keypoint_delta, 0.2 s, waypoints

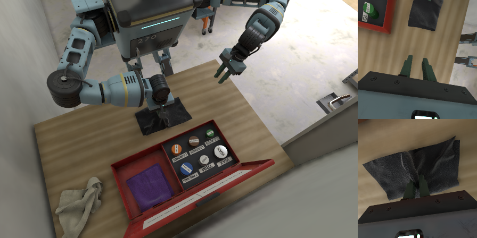R -45 830 446, 0 100 -1, -93 0 -38, 11. L 214 702 562, -38 91 -18, -44 -1 90, 26. Base. Camera 1690, 4 89 45, 100 -5 0

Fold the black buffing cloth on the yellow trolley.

R500480500495500498505500502 L500500500 B500500500
